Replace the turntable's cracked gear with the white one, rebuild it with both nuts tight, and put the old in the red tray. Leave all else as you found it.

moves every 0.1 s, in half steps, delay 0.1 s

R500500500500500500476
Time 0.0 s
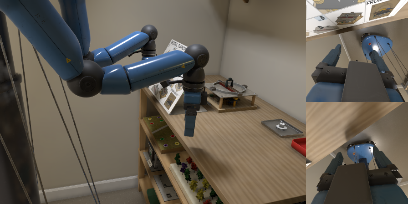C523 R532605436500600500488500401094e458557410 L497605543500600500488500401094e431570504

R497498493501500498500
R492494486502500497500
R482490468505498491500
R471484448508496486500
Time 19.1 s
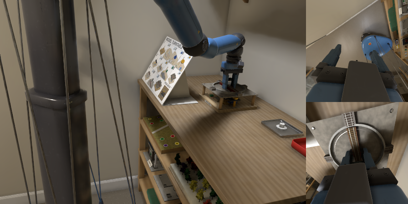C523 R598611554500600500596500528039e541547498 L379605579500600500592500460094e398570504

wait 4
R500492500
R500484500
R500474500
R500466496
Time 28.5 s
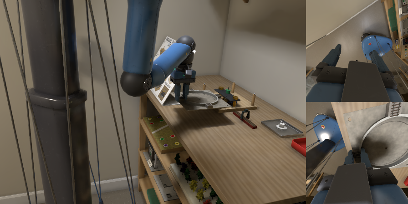C523 R532611505500600499596500529025e488568441 L379605578500600500592500460094e398570504

R493568500
R497550501
R500532500
R500520500501500498517
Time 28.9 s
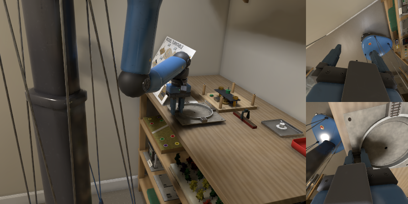C523 R529626506499600500596501529025e487567438 L379605579500600500592500460094e398570504

R500508500
R500502500
hold
hold
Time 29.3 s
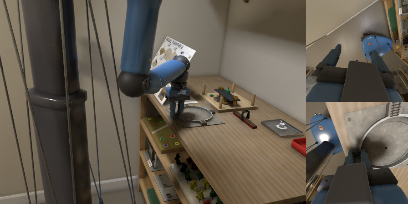C523 R529629506500600500596500529029e487567438 L379605579500600500592500460094e398570504

hold
hold
hold
R500494500
R500486500
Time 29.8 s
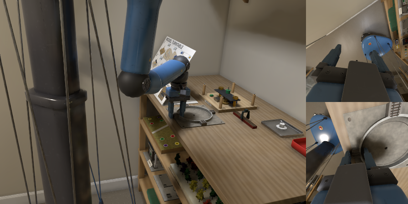C523 R529629506500600500596500529042e487567438 L379605579500600500592500460094e398570504

R501474498
R503462499
R510442506
R524428518
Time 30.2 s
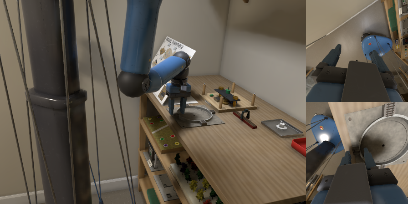C523 R530624506500600500596500529042e487567438 L379605579500600500592500460094e398570504

R545432534
R564444545499500502496
R574460555
R581474559
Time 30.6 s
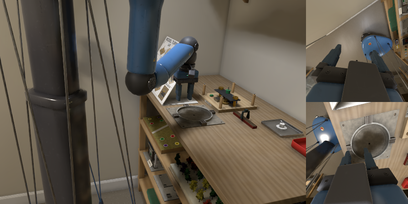C523 R539609512500600500596500529042e493570449 L379605578500600500592500460094e398570504

R584482558
R584488558
R584494558
R583496560
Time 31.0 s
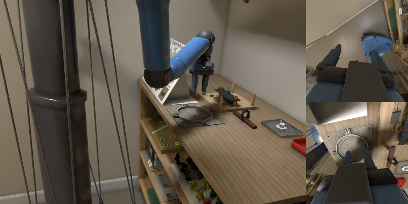C523 R557605525499600500596501529038e508569467 L379605579500600500592500460094e398570504

R581498559
R583500560
R584500558
R582498557
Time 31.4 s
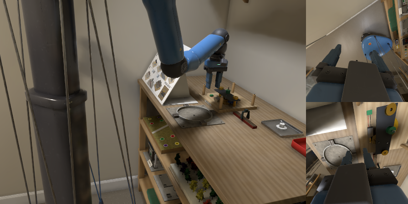C523 R575605538499600500596501529038e522563482 L379605579500600500592500460094e398570504

R574498552
R564500545
R550504537
R539506528
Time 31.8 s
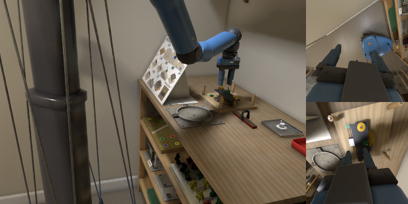C523 R592605550499600500596501529038e536553494 L379605579500600500592500460094e398570504

R523510517
R509510508
R502506501501500498500
hold
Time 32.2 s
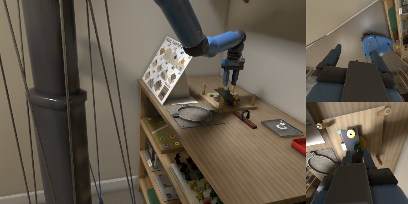C523 R598607554499600500596501529038e541548498 L379605579500600500592500460094e398570504

R498500499
hold
R499502502
R500512500
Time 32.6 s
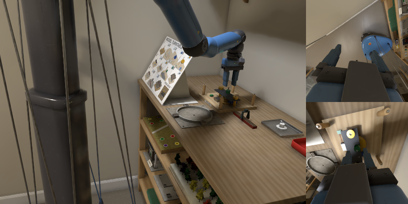C523 R598607554500600500596500529038e541548498 L379605578500600500592500460094e398570504

R500522500
R500532500
R500536500
R500530500
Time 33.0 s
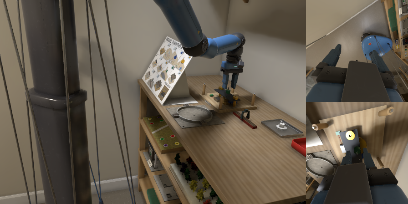C523 R598612554500600500596500529038e541548498 L379605579500600500592500460094e398570504

R500518500
R500508500
R498502499
hold
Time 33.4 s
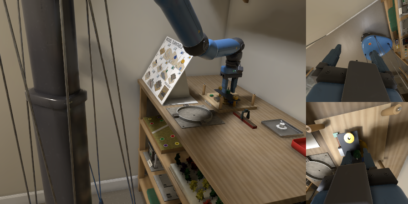C523 R598617554500600500596500529038e541547498 L379605579500600500592500460094e398570504

R498500499500500500462
R500500500
hold
hold
hold
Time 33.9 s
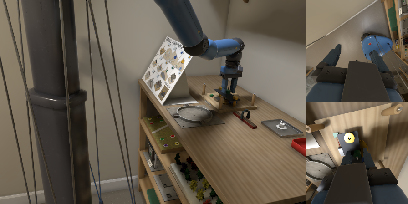C523 R598617554500600500596500529038e541547498 L379605579500600500592500460094e398570504

hold
hold
hold
R500488500
R500472500
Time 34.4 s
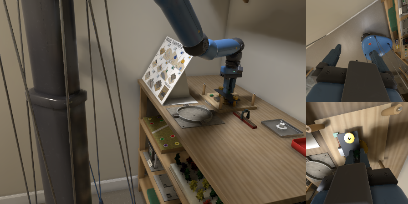C523 R598617554500600500596500529021e541547498 L379605579500600500592500460094e398570504

R500454500
R499444497
R502450482500502500500
R506462464500508500500
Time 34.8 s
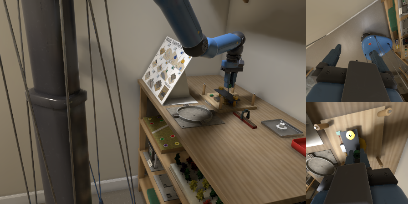C523 R598608554500600500596500529021e541548498 L379605579500600500592500460094e398570504

R510476452500536500500
R512488444500566500500
R513496432499580502500
R516496423499582502500
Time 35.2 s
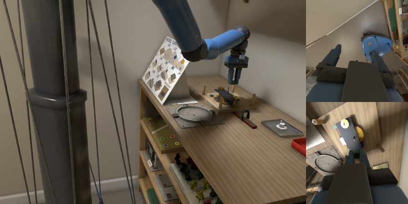C523 R600602544501600500600499502021e539552492 L379605579500600500592500460094e398570504

R516498415500580500500
R515500413500580500500
R517500411500582500500
R518500412498582499500
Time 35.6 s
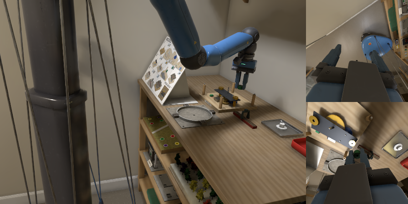C523 R603601526500600501582500443021e538557482 L379605579500600500592500460094e398570504

R517502414497582501500
R517504418499582502500
R515506424500580500500
R513510428500580500500
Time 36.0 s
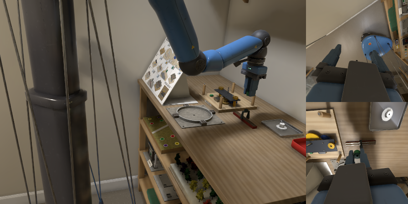C523 R607602507500600500533500405021e536560474 L379605579500600500592500460094e398570504

R513514432500582500500
R514516438498582499500
R512522444498582499500
R510528447500576500500
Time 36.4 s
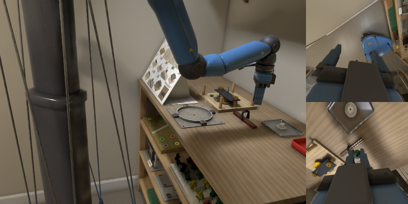C523 R610605492500600500471500404021e535561468 L379605578500600500592500460094e398570504

R509542444500548500500
R511558443500518500500
R507566455
R505568470
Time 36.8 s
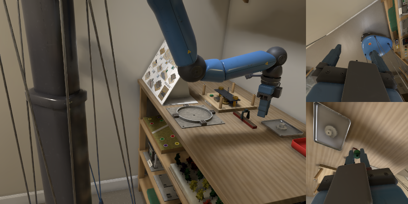C523 R612614480500600500438500422021e535562464 L379605579500600500592500460094e398570504

R504560483
R502546494
R501530498
R500518500498500499517
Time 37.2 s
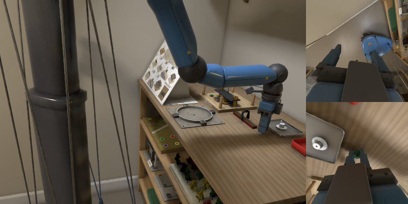C523 R613628475500600500438500422021e535562462 L379605578500600500592500460094e398570504

hold
R500502500
hold
hold
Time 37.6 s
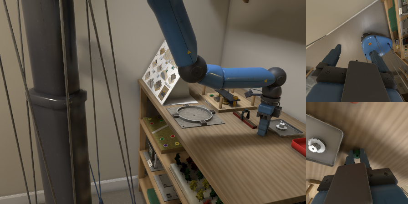C523 R613630475500600499438500422023e535562462 L379605579500600500592500460094e398570504

hold
hold
hold
R500492500
R500484500
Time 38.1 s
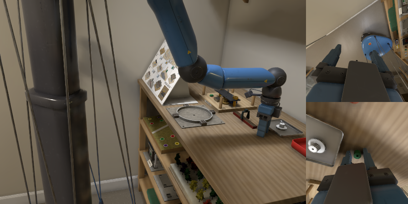C523 R613630475500600499438500422038e535562462 L379605579500600500592500460094e398570504

R498474499
R497460501
R497438512
R494422527
